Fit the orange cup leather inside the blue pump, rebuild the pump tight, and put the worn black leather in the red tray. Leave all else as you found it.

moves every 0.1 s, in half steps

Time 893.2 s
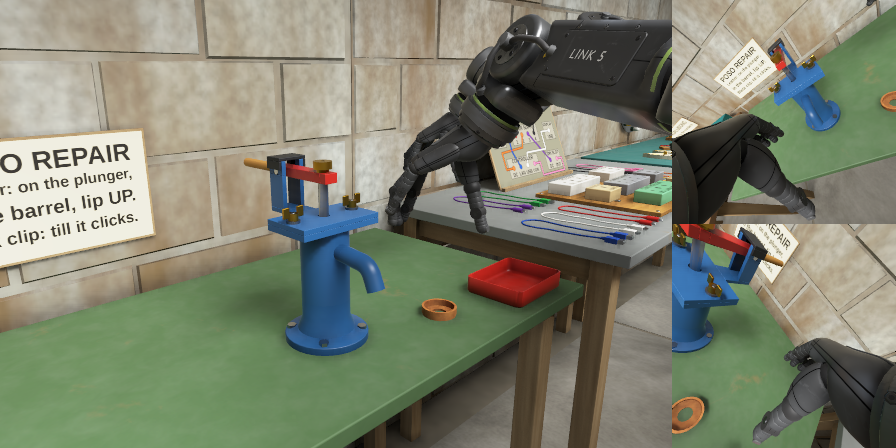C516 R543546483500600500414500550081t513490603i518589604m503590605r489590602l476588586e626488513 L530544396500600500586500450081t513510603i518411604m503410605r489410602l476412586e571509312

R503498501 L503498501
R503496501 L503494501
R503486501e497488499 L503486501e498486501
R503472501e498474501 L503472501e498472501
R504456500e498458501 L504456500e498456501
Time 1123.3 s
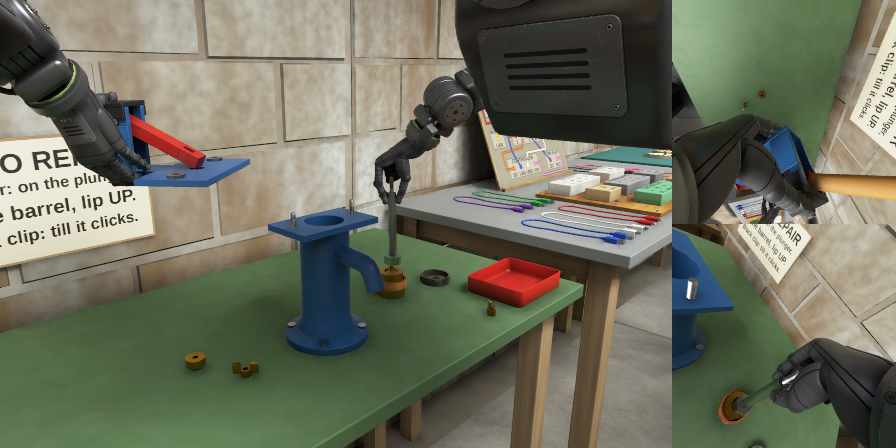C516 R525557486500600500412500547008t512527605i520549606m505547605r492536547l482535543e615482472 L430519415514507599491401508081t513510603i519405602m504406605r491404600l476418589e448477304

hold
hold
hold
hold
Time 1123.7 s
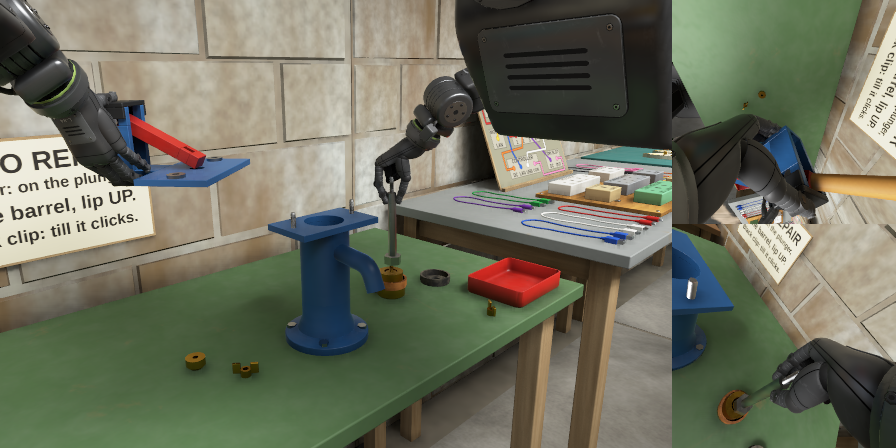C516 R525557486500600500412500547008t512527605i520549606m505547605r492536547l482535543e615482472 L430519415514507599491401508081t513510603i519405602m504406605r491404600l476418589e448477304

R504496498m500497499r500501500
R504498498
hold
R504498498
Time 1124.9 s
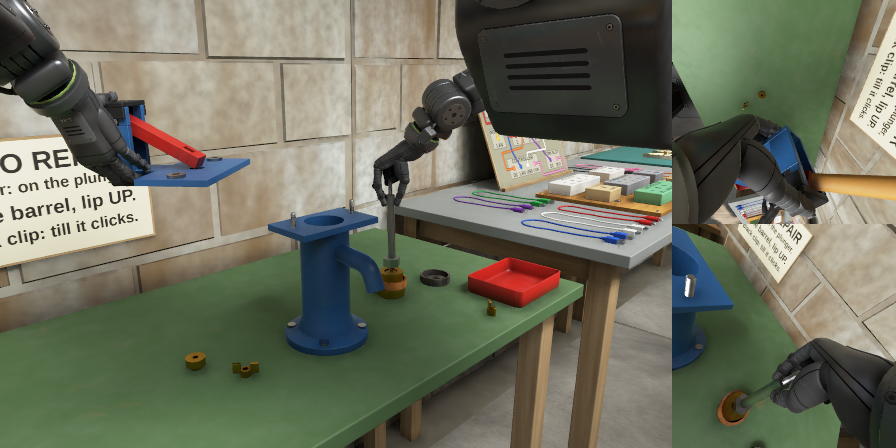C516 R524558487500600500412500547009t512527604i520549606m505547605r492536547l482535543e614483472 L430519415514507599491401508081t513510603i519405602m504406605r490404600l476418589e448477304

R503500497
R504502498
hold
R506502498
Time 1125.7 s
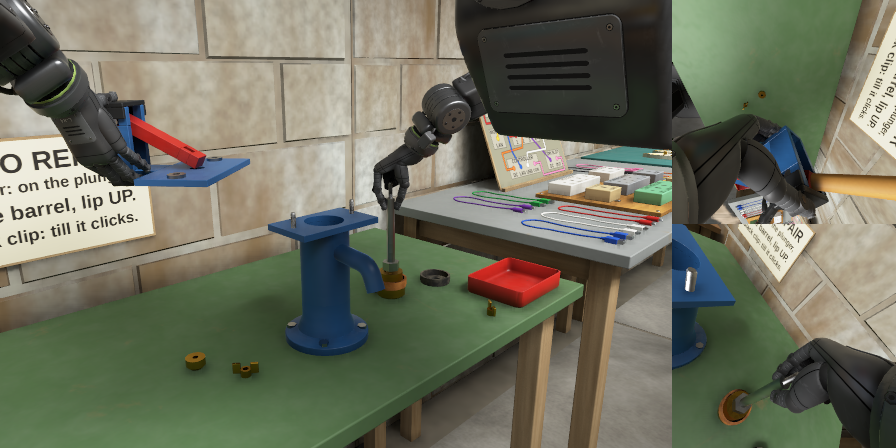C516 R524560487500600500412500547008t511527604i520549606m505547605r492536547l482535543e614484472 L430519415514507599491401508081t513510603i519405602m504406605r490404600l476418589e448477304

hold
R504496498 L506496498500500500500
hold
Lr500522505
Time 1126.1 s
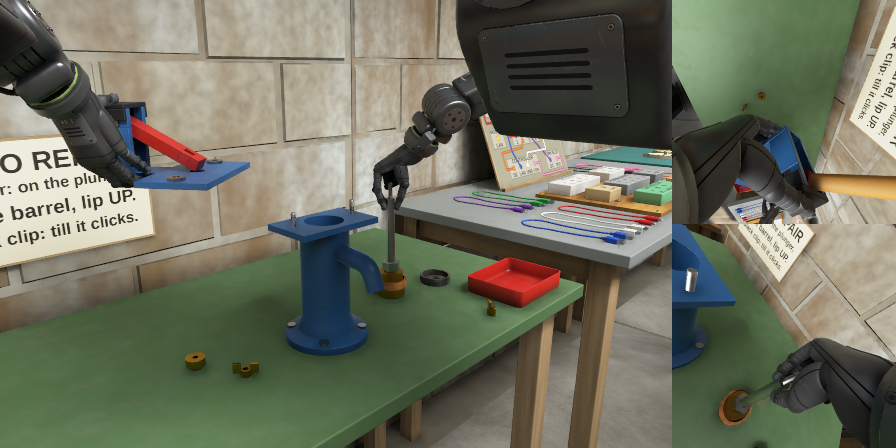C516 R524560487500600500412500547008t511527604i520549606m505547605r492536547l482535543e613484472 L430520415514507599493401509081t513510603i519405602m504406605r490404600l476418589e448477304

hold
L506492498
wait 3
R506496498t503518494i498487495m500494498
R507496497t504521492i497486494m500493497
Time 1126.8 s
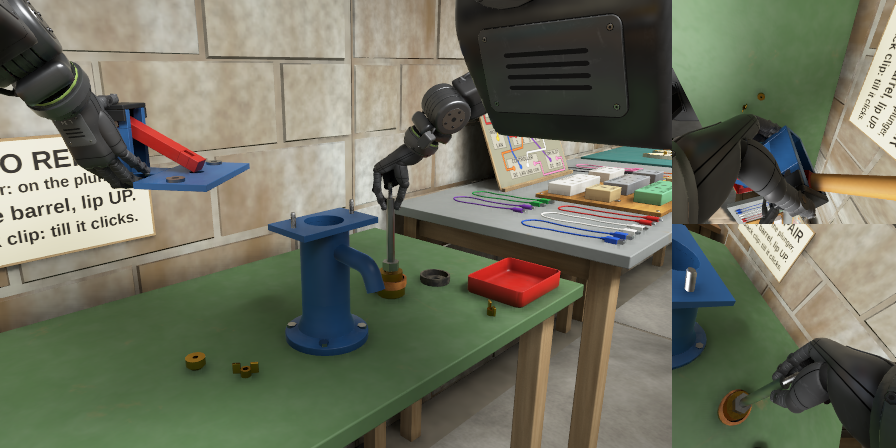C516 R524560487500600500412500547008t511527604i521548606m505547605r492536547l482535543e614484472 L430520415514507599493401509081t513510603i519405602m504406605r491404600l476418589e448477304

Rt504522492m500493497
R507496497500506500500
R507498497500534500500i497486494
R506498498500566500500
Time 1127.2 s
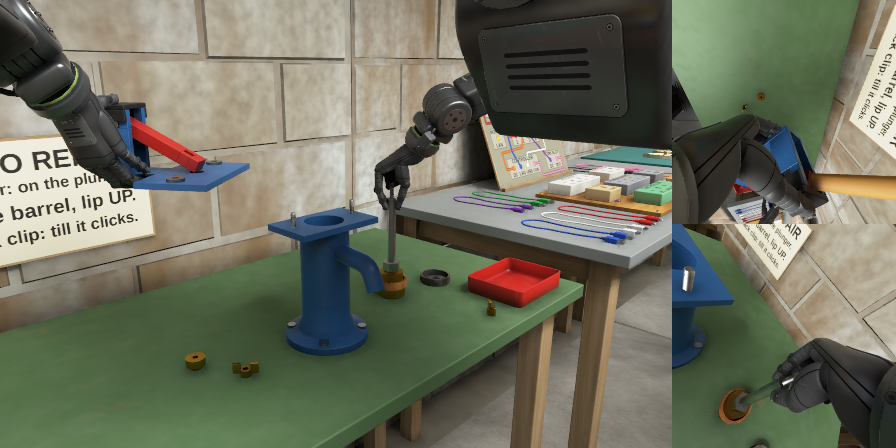C516 R525560487501600500415501552008t511528605i520548606m505547605r492536547l482535543e614485472 L430520415514507599493401509081t513510603i519405602m504406605r491404600l476418589e448477304

R504496498500590500500
R504498498501596502500t504516494i498489496m500494497e452532498
R504498498501570502500t502506499i499497499m500498499
Rt501499500i499501500m500501500
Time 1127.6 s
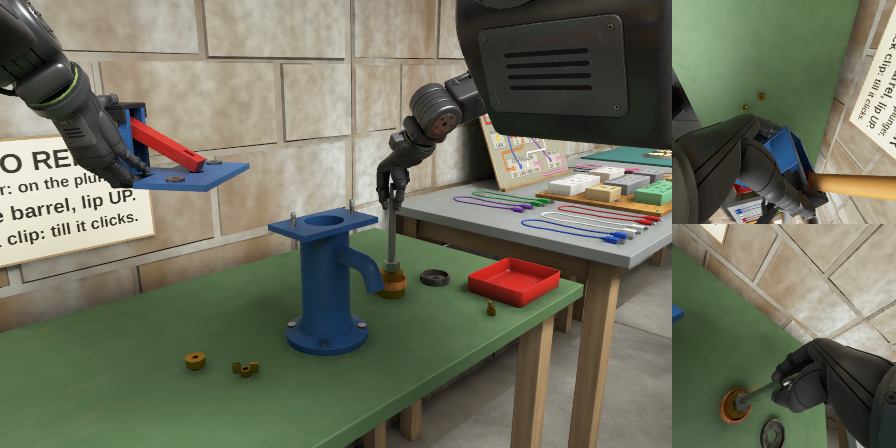C516 R525560487500600500450500586008t510527605i521548606m505547605r492536547l482535543e609490472 L430520415514507599493401509081t513510603i519405602m504406605r491404600l476418589e448477304

Rt501499500i499502500
Rt501499500i500502500m500502500
Rt501498500i500503500m500502500
R504498498500492500500t501495500i500507500m500507500r500499501l500500501
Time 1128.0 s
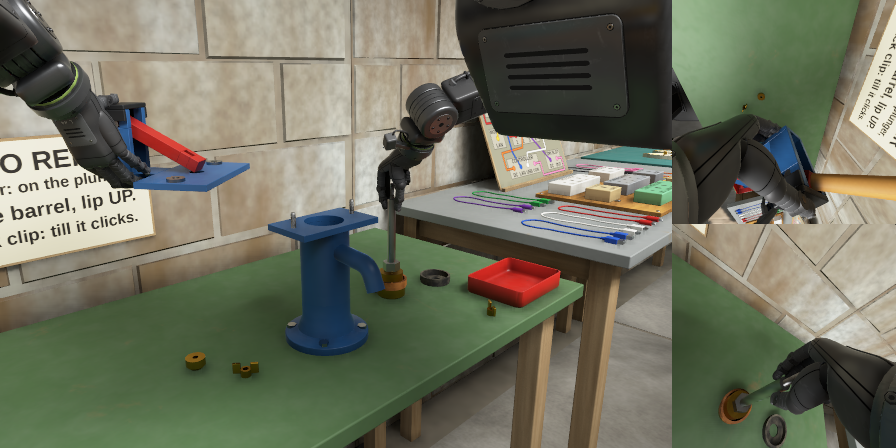C516 R525560487500600500455500589013t510525605i520551606m505550605r492536547l482535543e608490472 L430520415514507599493401509081t513510603i519405602m504406605r491404600l476418589e448477304

R504498498500452500500t502495500m500507500r500500503l501498502
R506498498500410500500t502498500m500505500r500499504l500499504
R507498497500384500500t502501500r500497504l500499503e534460503
R507498497501380502500r500498503e511444506
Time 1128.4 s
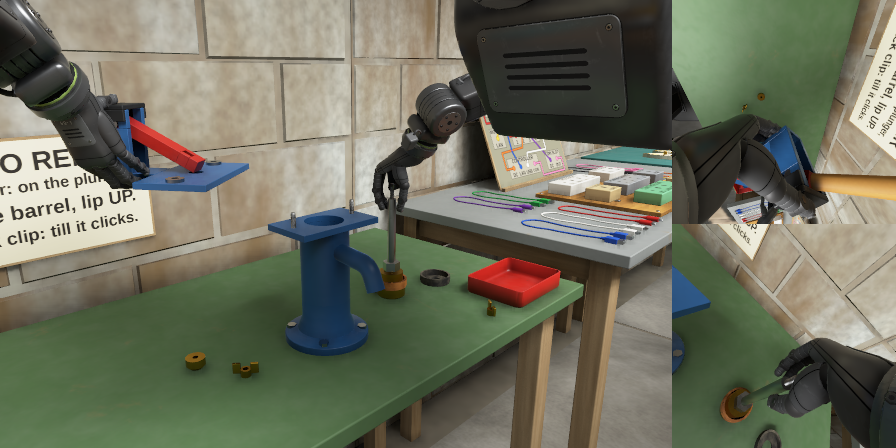C516 R525561486502600499423502564023t512521605i520557606m505556605r492535551l482533546e613487472 L430520415514507599493401508081t513510603i519405602m504406605r491404600l476418589e448477304

R506496500500390504500r500499504l500500501
R502494504502404504500r500501503l500500501e483458505 L504492498
R500492506502414506500r500500502l500500501
R500492506502416504500r500500501l500500501
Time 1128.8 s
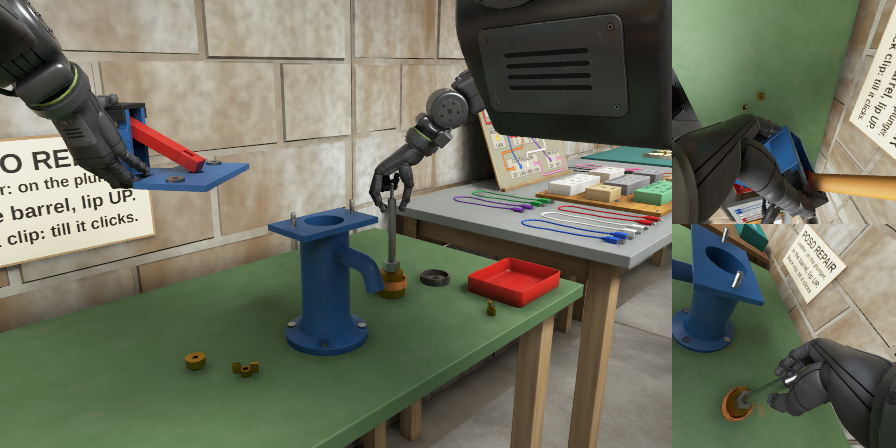C516 R525561486502600500400502509022t513522605i520557606m505556605r492534555l482533548e612480473 L430520415514507599493401509081t513510603i519405602m504406605r491404600l476418589e448477304

R503494501501398502500l501500501
R504496498499380503500l501500502 Lr499522505
R504496494497364503500e413554493
R501496493497366503500t500504500i499495500m500497500
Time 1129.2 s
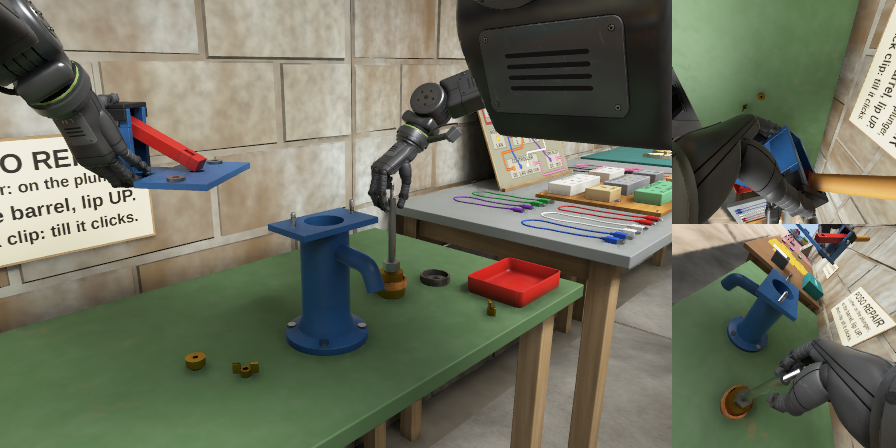C516 R525561487502600501416502447022t513522605i520557606m505556605r492534555l482533550e606491472 L430520415514507599493401509081t513510603i519405602m504406605r490404600l476418589e448477304

R500494494497404503500t500506500i499493500m500495500
R502496495t500506500i500492500m500495500
Rt500506500i500495499m500494500
Rt500505498i500496498m500498499
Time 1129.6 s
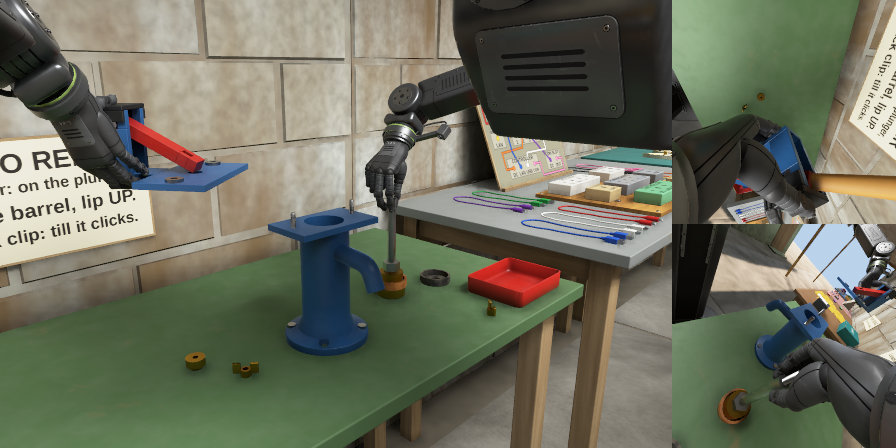C516 R524560486500600500444500417012t513526605i520551607m505551606r492534555l482533550e596493471 L429520415514507599493401509081t513510603i519405602m504406605r490404600l476418589e448477304

Rt501513495i498492497m500496497r500500498l500500498
R504498498500508500500t503519492i498489496m500493496
R504498498502548499500t503519492i498488496m500492496r500500497
R504498498502592499500t504519492i498487495l501500498e579478508
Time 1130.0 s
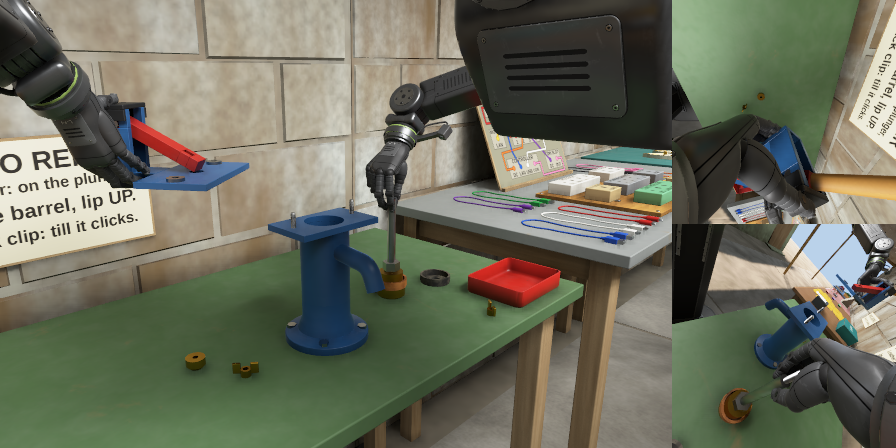C516 R525561487501600500438500421008t512530604i521550606m505549604r492534553l482533548e597493471 L430520415514507599493401509081t513510603i519405602m504406605r490404600l476418589e448477304

R506498500503624501500r500500498 Lr500522505
R506496498501634502500r500500498l500500498
R505496496500618504500r500500498l500500498e540426507
R503496497498598505500
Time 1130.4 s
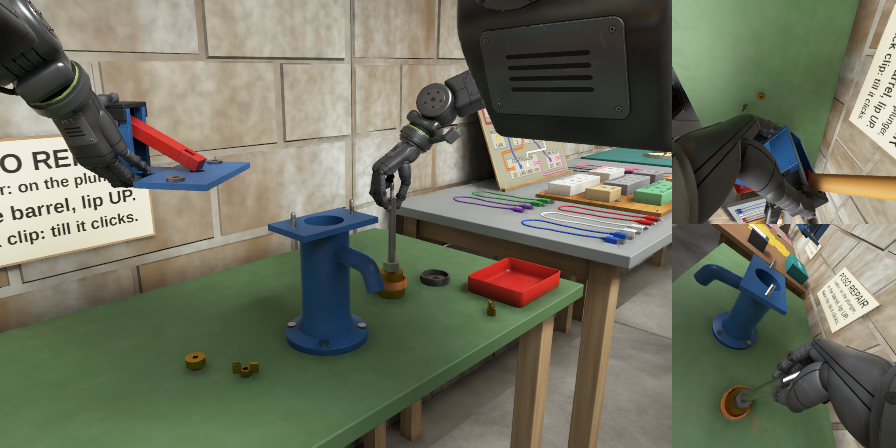C516 R525561487502600501402503482007t511530604i522550606m505549604r492534551l482533546e611485472 L430520415514507599493401508081t513510603i519405602m504406605r491404600l476418589e448477304

R505496496498580505500t505519493r500500498l500500498e490432506
R503498492497576503500e504486500 Le497500503
R505498491498590501500e522544495
R503498497500610500500t506519492i496487495r500501499l500501499
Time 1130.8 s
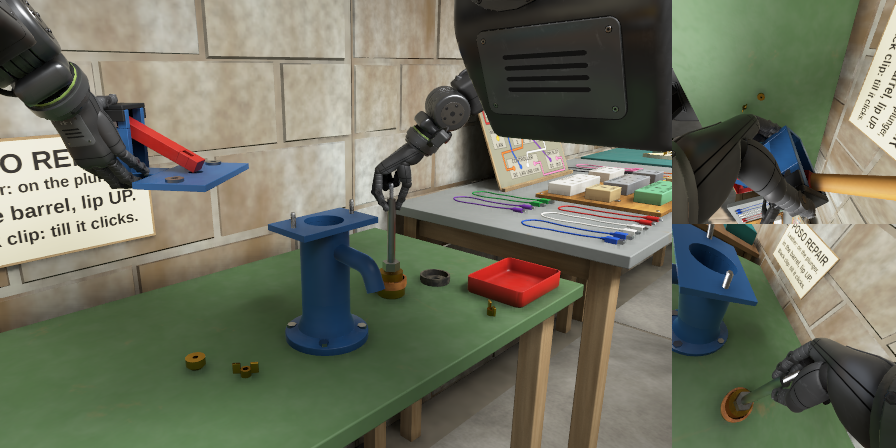C516 R525561486502600499403502523007t511530604i522550605m505549604r492533549l482533544e612479473 L429520415514507599493401509081t513510603i519405602m504406605r491404600l476418589e448477304

R503498503503630501500
R502498506503636503500
R502496504503602503500
R502496499t505516494i497489496m500495498l500501500
